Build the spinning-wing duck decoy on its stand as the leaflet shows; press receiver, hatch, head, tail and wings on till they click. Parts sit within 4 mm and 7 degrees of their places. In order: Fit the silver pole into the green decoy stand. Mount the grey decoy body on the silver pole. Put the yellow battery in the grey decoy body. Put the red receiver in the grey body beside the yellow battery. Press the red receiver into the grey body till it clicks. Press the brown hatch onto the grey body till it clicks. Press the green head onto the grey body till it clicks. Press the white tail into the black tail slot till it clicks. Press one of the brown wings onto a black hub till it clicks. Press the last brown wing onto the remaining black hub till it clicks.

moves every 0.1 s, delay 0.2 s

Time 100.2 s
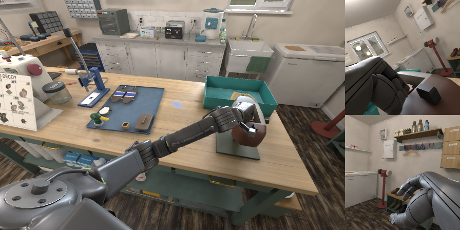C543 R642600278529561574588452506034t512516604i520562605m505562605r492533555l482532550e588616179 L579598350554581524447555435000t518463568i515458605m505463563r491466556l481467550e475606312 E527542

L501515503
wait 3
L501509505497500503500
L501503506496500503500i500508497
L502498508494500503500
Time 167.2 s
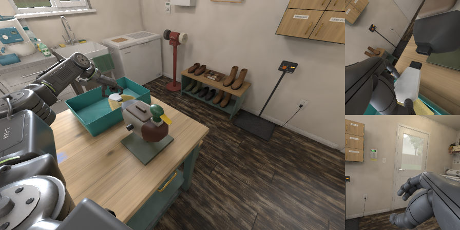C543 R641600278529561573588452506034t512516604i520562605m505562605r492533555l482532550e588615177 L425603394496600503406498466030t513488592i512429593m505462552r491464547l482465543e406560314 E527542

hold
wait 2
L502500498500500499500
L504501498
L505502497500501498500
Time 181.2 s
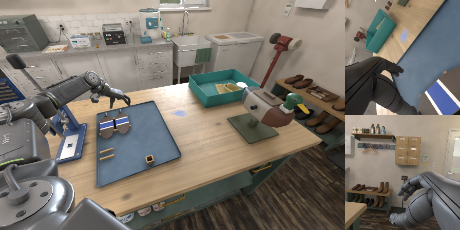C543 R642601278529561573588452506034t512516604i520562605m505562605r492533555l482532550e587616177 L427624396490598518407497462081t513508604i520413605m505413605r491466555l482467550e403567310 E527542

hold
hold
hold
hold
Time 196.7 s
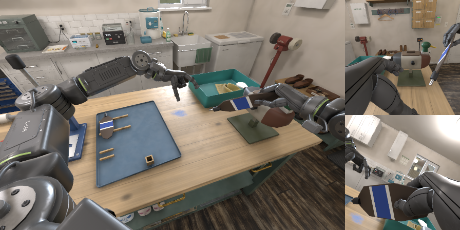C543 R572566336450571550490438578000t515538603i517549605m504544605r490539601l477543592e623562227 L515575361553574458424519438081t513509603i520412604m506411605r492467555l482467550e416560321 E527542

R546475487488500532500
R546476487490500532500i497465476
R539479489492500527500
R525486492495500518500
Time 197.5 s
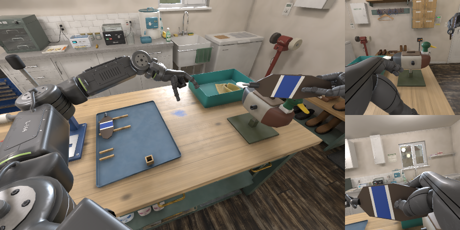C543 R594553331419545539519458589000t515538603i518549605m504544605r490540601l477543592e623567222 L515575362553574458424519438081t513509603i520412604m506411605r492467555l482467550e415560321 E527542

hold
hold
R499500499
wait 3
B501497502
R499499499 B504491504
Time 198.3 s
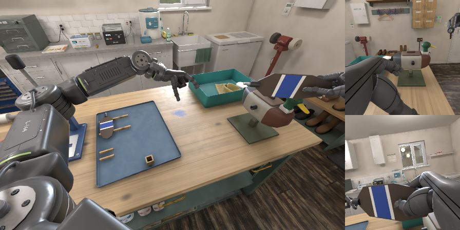C543 R594553331419544538519458589000t515538603i518549605m504544605r490540601l477543592e624567222 L515575362553574458424519438081t513509603i520412604m506411605r492467555l482467550e415560321 E527542

B507485508
R503500498500500501500 B511479511
B514472514
B516466517
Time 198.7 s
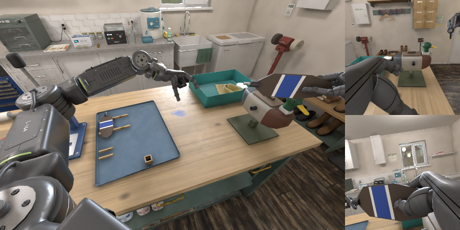C543 R594553331419545538519458589000t515538603i518549605m504544605r490540601l477543592e624567223 L515575362553574458424519438081t513509603i520412604m506411605r492467555l482467550e417560321 E527542

B518461520
B521456522
R500499498 B524451524
B526447527
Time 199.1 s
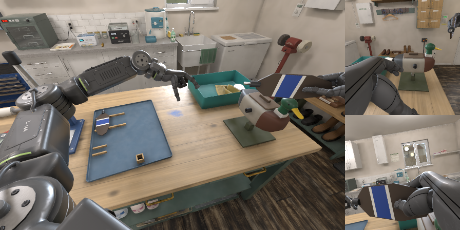C543 R594553331419544538520459589000t515538603i518549605m504544605r490540601l477543592e624567223 L515575362553574458424519438081t513509603i520412604m506411605r492467555l482467550e416560321 E527542

B528444529
B530440531
B532437532
B533435533
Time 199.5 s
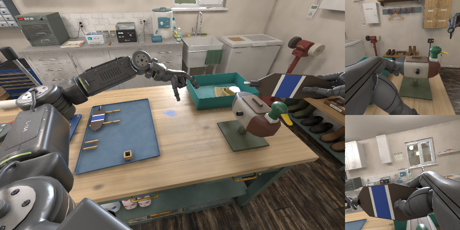C543 R594553331419544538520459589000t515538603i518549605m504544605r490540601l477543592e624567223 L515575362553574458424519438081t513509603i520412604m506411605r492467555l482467550e416560321 E527542

B533434534
B533433534
B534433535
B534433534
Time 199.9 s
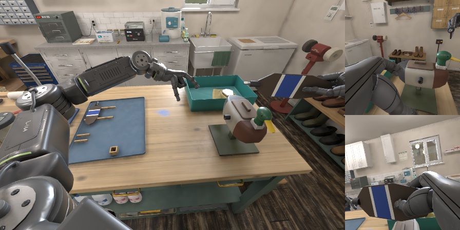C543 R594553331419544538520459589000t515538603i518549605m504544605r490540601l477543592e623567223 L515575362553574458424519438081t513509603i520412604m506411605r492467555l482467550e415560321 E527542

Ri497465475r501497499 B534434534
B532435533
B531437533
R498499499 B530439531
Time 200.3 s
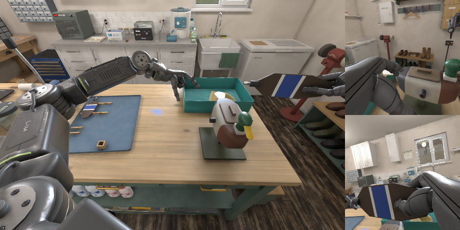C543 R594553331419544538520459589000t515538603i518549605m504544605r490540601l477543592e623567223 L515575362553574458424519438081t513509603i520412604m506411605r492467555l482467550e415560321 E527542

B529443529
B527447527
B524451525
B522455523
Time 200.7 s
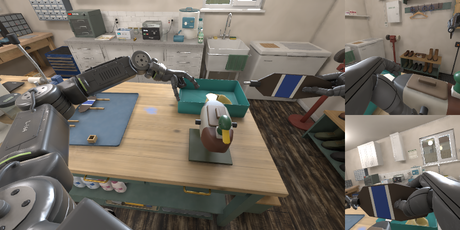C543 R594553331419544538520459589000t515538603i518549605m504544605r490540601l477543592e623567223 L514575362552574458424519438081t513509603i520412604m506411605r492467555l482467550e415560321 E527542

B519460520
B517466518
B514471515
B511477512
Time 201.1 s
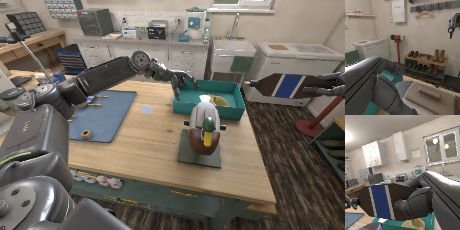C543 R594553331419544538520459589000t515538603i518549605m504544605r490540601l477543592e623567223 L514575361552574458424519438081t513509603i520412604m506411605r492467555l482467550e414560321 E527542

B507483508
B504490505
hold
hold
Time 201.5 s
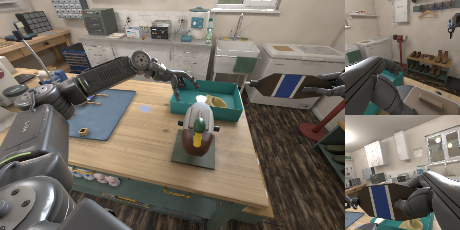C543 R593553331419544538520459589000t515538603i518549605m504544605r490540601l477543592e623567222 L514575361552574458424519438081t513509603i520412604m506411605r492467555l482467550e414560320 E527542

hold
hold
hold
hold
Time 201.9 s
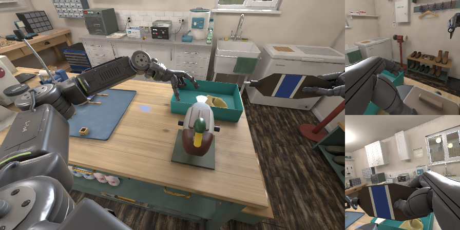C543 R594553331419544538520459589000t515538603i518549605m504544605r490540601l477543592e624567223 L515575362553574458424519438081t513509603i520412604m506411605r492467555l482467550e416560321 E527542

hold
hold
hold
hold
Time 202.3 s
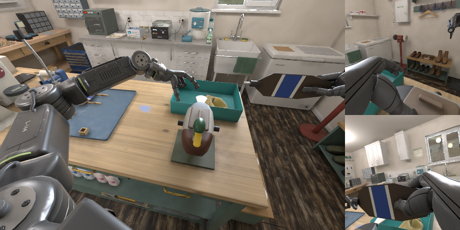C543 R594553331419544538520459589000t515538603i518549605m504544605r490540601l477543592e623567223 L515575362553574458424519438081t513509603i520412604m506411605r492467555l482467550e415560321 E527542

hold
hold
hold
hold
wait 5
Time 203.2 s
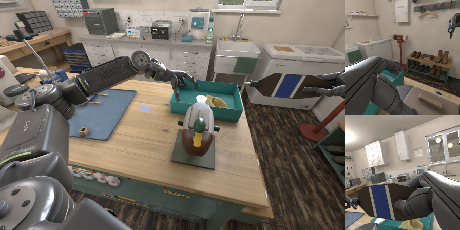C543 R594553331419544538520459589000t515538603i518549605m504544605r490540601l477543592e623567223 L515575362553574458424519438081t513509603i520412604m506411605r492467555l482467550e415560321 E527542

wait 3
R501522499
R503545499499499500500
R504565498498499501500
R504573498
R503576497e490536496
R501576497499500501500e488537497
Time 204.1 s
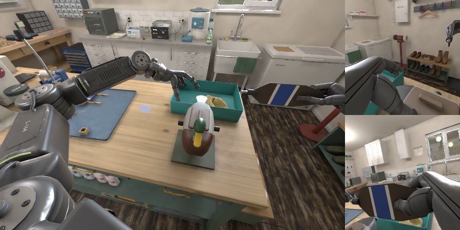C543 R595566331418544537519460589000t515538603i518549605m504544605r490540601l477543592e622575221 L515575362553574458424519438081t513509603i520412604m506411605r492467555l482467550e416560321 E527542

R498576497500501501500e486537497
R496575497501502501500e484539498
R492568498502502499500
R491557498503502498500
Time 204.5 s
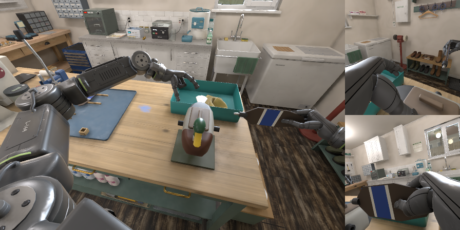C543 R595590331418543537520460590000t515538603i518549605m504544605r490540601l477543592e618587220 L515575362553574458424519438081t513509603i520412604m506411605r492467555l482467550e415560321 E527542

R492538499
R495520499
hold
hold
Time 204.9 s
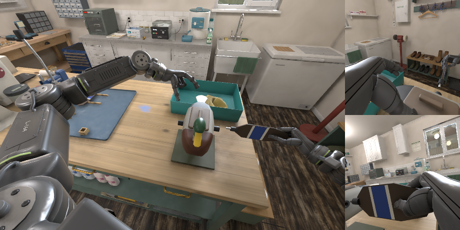C543 R593606331419543540521458588000t515538603i518549605m504544605r490540601l477543592e614595220 L515575362553574458424519438081t513509603i520412604m506411605r492467555l482467550e415560321 E527542

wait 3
Rt502542464r501498499
hold
R498498498
R495498498500499501500
R493497498r500499500
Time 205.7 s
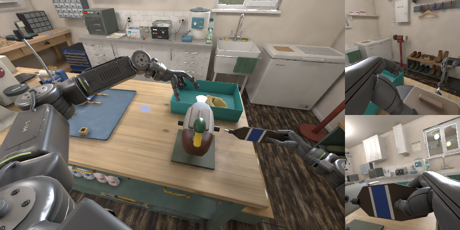C543 R593608331419544540521458588000t515538603i518549605m504544605r491540601l477543592e614595220 L515575362553574458424519438081t513509603i520412604m506411605r492467555l482467550e416560321 E527542

R492497498
R492498499
R492498500500500501500r500497499
R492499500
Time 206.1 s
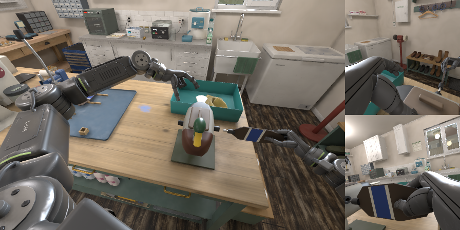C543 R591607330419543539520458588000t515538603i518549605m504544605r490541602l477543592e614595219 L515575362553574458424519438081t513509603i520412604m506411605r492467555l482467550e416560321 E527542

R492499500
R492499500
R492499501
R492499501
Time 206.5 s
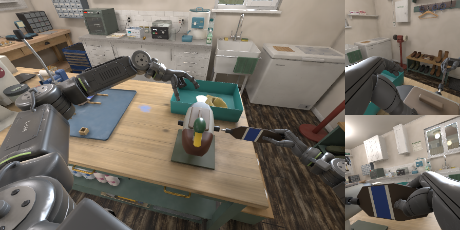C543 R588607331418543539521458588000t515538603i518549605m504544605r490540602l477543592e614596219 L515575362553574458424519438081t513509603i520412604m506411605r492467555l482467550e416560321 E527542

R492499501
R492499500
R492499500
R492499500
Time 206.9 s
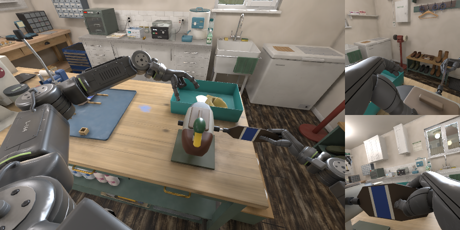C543 R586607331418542539521458588000t515538603i518549605m504544605r490540602l477543592e613596220 L515575362553574458424519438081t513509603i520412604m506411605r492467555l482467550e416560321 E527542

R493499500
R495499500
hold
hold
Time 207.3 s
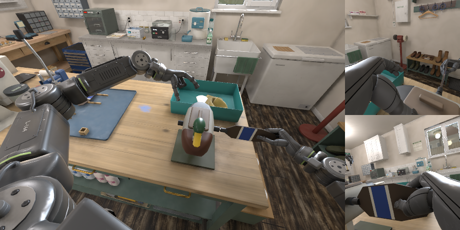C543 R584607332418543539521458588000t515538603i518549605m504544605r490540602l477543592e613596220 L515575362553574458424519438081t513509603i520412604m506411605r492467555l482467550e416560321 E527542

hold
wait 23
R499498499
R498496499500500498500
R497494499
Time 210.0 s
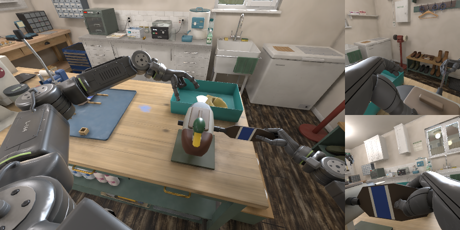C543 R583607332418543539521458588000t515538603i518549605m504544605r490540602l477543592e613596220 L515575362553574458424519438081t513509603i520412604m506411605r492467555l482467550e416560321 E527542

R496493499500500497500
R496492499500500497500
R495492500499500497500
R495493500499500497500
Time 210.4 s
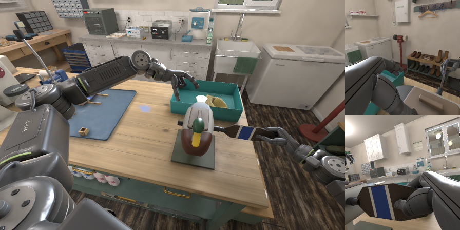C543 R583605332420545539520458588000t515538603i518549605m504544605r490540602l477543592e614594220 L515575362553574458424519438081t513509603i520412604m506411605r492467555l482467550e415560321 E527542

R494494500
R493496500
R492498501500499499500
R490499501
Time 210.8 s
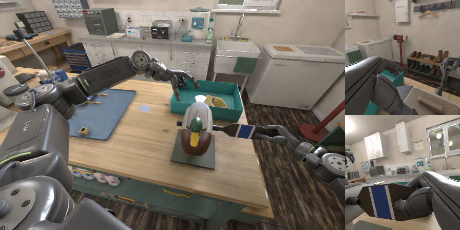C543 R582604332421547539519458589000t515538603i518549605m504544605r490540602l477543592e615592221 L514575362553574458424519438081t513509603i520412604m506411605r492467555l482467550e415560321 E527542

R489499501
R487500501
R486500502m500485491r501497498
R485500502
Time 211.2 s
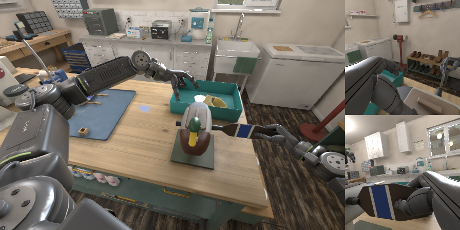C543 R580603333421548539519458589000t515538603i518549605m504544605r490540602l477543592e614592221 L514575362552574458424519438081t513509603i520412604m506411605r492467555l482467550e414560321 E527542

R483500502
R483501502t509544459i498469482m500486491r500494497
hold
hold
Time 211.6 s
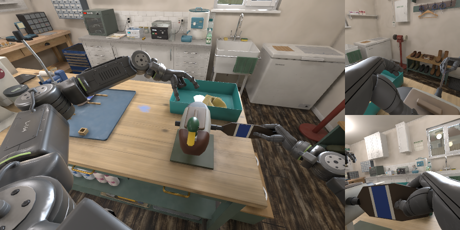C543 R579603333421547539519458589000t515538603i517549605m504544605r490540601l477543592e614592222 L514575362552574458424518438081t513509603i520412604m506411605r492467555l482467550e413560321 E527542

Rr501497498
Rt507543459r501498499
hold
Rr501495498
hold
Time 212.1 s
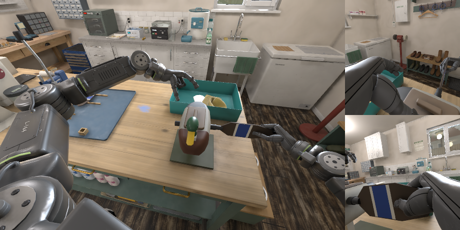C543 R578603333421548539519458589000t516539603i517549606m504545604r489540602l477543592e614592222 L514575362552574458424518438081t513509603i520412604m506411605r492467555l482467550e413560321 E527542

hold
Rr501498499
hold
hold
Rr501496498
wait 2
R498507499501499503500t504537470i499474486m500488494e494510501
R508513497501499506500t501517492i500489496m500495498r500499499
R510513496501499506500t500499500i500501500m499500500r500501500
Rm498501500r500502500l500502500
Rt500499500i499502500m499502500r500502500l500503500
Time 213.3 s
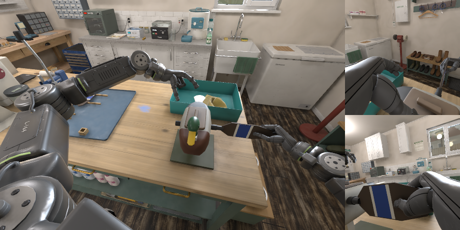C543 R581605333420545539519458589000t517538603i518550606m505545605r489540601l477543592e613595221 L514575362553574458424519438081t513509603i520412604m506411605r492467555l482467550e414560321 E527542

R504501498t500499499m500502499r500503500l500504500
R510497497t499495500i500504500m500505500r500506500l500506500
R519491495t498485500i500509499m500511500r500514500l500513500
R531484492t497486501m500510501r500512500
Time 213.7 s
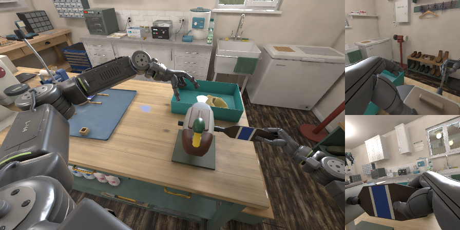C543 R583607332418543539520458588002t517535603i517553606m504548604r489543601l477546592e613596220 L515575362553574458424519438081t513509603i520412604m506411605r492467555l482467550e416560321 E527542

R541478488501501499500i501504500r500511501l500510500
R547471482505501495500i501499500
R549464475509501489500t499498500e512482482
R544457467516501481500e512482472
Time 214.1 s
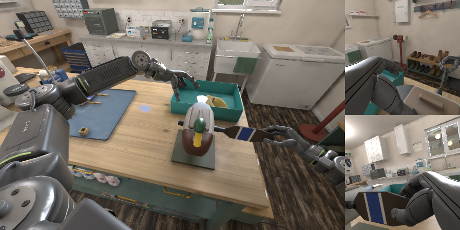C543 R593602330419543539520457588025t514522604i517560605m504558605r489557602l477559592e616593218 L515575362553574458424519438081t513509603i520412604m506411605r492467555l482467550e416560321 E527542

R538451460521502474500e510485465
R531448454525503468500e507487458
R527446450526504465500
R525445448525505463500e503485452
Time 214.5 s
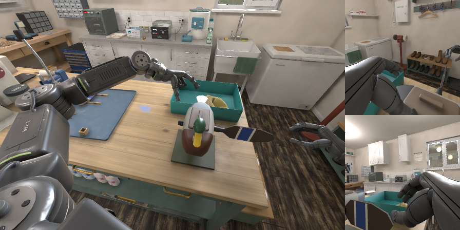C543 R607590320429551548512441580025t513521604i518558605m504558605r489559602l477561592e619588208 L515575362553574457424519438081t513509603i520412604m506411605r492467555l482467550e415560321 E527542

R523445447524506463500e500486453
R521444446523507463500e495493455
R519445445523508462500e491497457
R517445443522510462500
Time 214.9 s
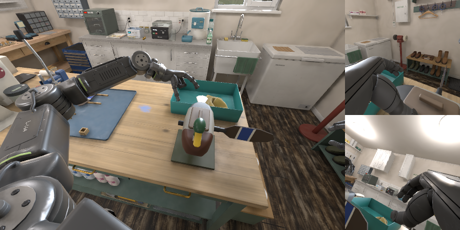C543 R616573306454558567489422561025t513520604i518558605m504558605r489559602l477561592e619583193 L515575362553574457424519438081t513509603i520412604m506411605r492467555l482467550e416560321 E527542

R516446442522512463500
R516447441522514464500
R516448441522516464500
R515449441521519465500
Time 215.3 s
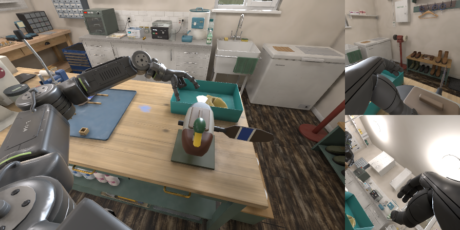C543 R623556289485553584462419544025t513520604i518558605m504558605r489559602l477561592e615585181 L515575362553574457424519438081t513509603i520412604m506411605r492467555l482467550e416560321 E527542

R514453443519519467500
R510466457514515476500
R506480474
R503492488504504494500
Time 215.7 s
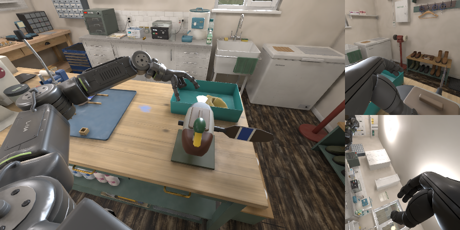C543 R628540272517533593441428537025t513520604i518558605m504558605r489559602l477561592e610592177 L515575362553574457424519438081t513509603i520412604m506411605r492467555l482467550e416560321 E527542

hold
R500499498
hold
hold
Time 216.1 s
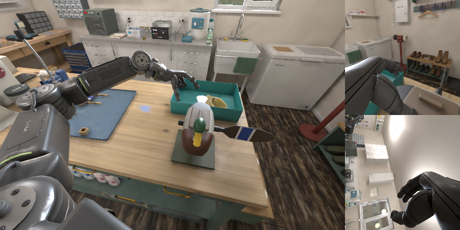C543 R630537268525527593437431536025t513520604i518558605m504558605r489559602l477561592e609594177 L515575362553574458424519438081t513509603i520412604m506411605r492467555l482467550e416560321 E527542

Rt499499500i500501500
Rt499493502i500508502m500505501r500497498l500499500
Rt499483502i501519502m500514502r501485489l502490497
Rt500475500i502525500m501524501r502476473l505477485
Rt500476498i502522497m501526499r502479460l506474470
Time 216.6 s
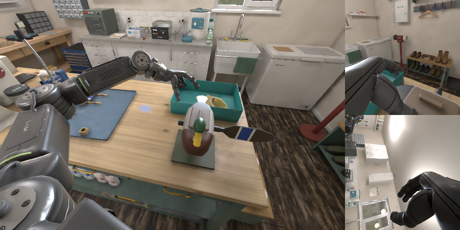C543 R630537268525526593437431536039t512513606i518567607m504563606r490553599l477558591e609594177 L515575362553574458424519438081t513509603i520412604m506411605r492467555l482467550e416560321 E527542

Rr501490466l504483465
Rr501498483l501494476
Rm501503499r500500496
Rr500500498
